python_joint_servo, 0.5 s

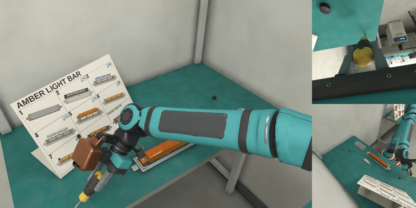R joints -18 -14 126 50 62 -95, 464 293 105, 0 71 -70, -100 -1 0, 32. Camera 26 399 732, 62 -47 -63, -61 -79 -1
arm.servo_j([-0.322, -0.246, 2.203, 0.874, 1.079, -1.651])
arm.gripper.move(0.032)

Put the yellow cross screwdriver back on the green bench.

arm.servo_j([-0.258, -0.221, 2.302, 0.915, 1.039, -1.803])
arm.gripper.move(0.029)
